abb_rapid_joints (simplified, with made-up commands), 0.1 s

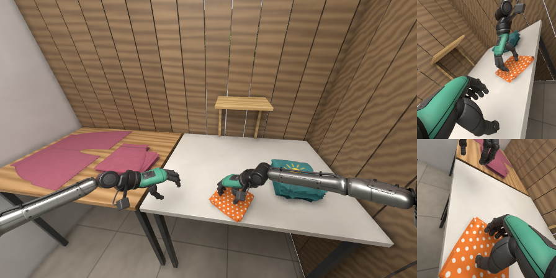R joints 86 30 -109 86 86 -31 -2, 518 -9 837, -1 -1 -100, 51 86 -1, 54, tips 15 17 124, 21 86 126, 4 86 126, -13 86 121, -28 90 109. L joints 14 72 -27 112 99 -30 -39, 467 229 905, 22 -25 -94, -64 69 -34, 62, tips 15 -8 125, 21 -85 125, 4 -85 125, -13 -86 122, -28 -88 109. Torso joints 291. Base. Camera 126 14 1369, 84 13 -52, 15 -99 -1
T_ROB_R: MoveAbsJ [86.4,30.3,-108.8,86.0,86.0,-30.6,-2.2], v10, fine, tool0;
T_ROB_R: g_MoveTo 53.7;
T_ROB_R: Set_thumb [15.4,17.2,124.1];
T_ROB_R: Set_index [20.9,85.9,125.7];
T_ROB_R: Set_middle [4.2,86.0,125.6];
T_ROB_R: Set_ring [-12.8,86.4,121.4];
T_ROB_R: Set_little [-28.0,90.2,108.9];
T_ROB_L: MoveAbsJ [13.6,72.5,-27.3,112.0,99.3,-29.6,-38.8], v10, fine, tool0;
T_ROB_L: g_MoveTo 61.8;
T_ROB_L: Set_thumb [15.0,-8.4,124.7];
T_ROB_L: Set_index [20.9,-85.3,125.3];
T_ROB_L: Set_middle [3.9,-85.0,125.1];
T_ROB_L: Set_ring [-12.8,-85.7,121.6];
T_ROB_L: Set_little [-27.8,-88.0,109.2];
Set_torso [291.0];
Set_base [0.0,0.0,0.0];

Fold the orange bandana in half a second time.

T_ROB_R: MoveAbsJ [86.6,30.4,-109.0,86.1,85.0,-30.4,-0.5], v10, fine, tool0;
T_ROB_R: Set_thumb [15.5,17.3,124.2];
T_ROB_R: Set_index [20.9,86.0,125.8];
T_ROB_R: Set_middle [4.2,85.9,125.6];
T_ROB_R: Set_ring [-12.8,86.2,121.3];
T_ROB_R: Set_little [-28.0,90.1,109.2];
T_ROB_L: MoveAbsJ [13.3,72.8,-27.6,112.8,97.9,-28.2,-36.9], v40, fine, tool0;
T_ROB_L: g_MoveTo 61.7;
T_ROB_L: Set_thumb [15.0,-8.5,124.8];
T_ROB_L: Set_index [20.9,-85.5,125.3];
T_ROB_L: Set_middle [4.0,-85.2,125.1];
T_ROB_L: Set_ring [-12.8,-85.9,121.6];
T_ROB_L: Set_little [-27.7,-88.0,109.2];
Set_base [-0.2,-0.2,0.0];
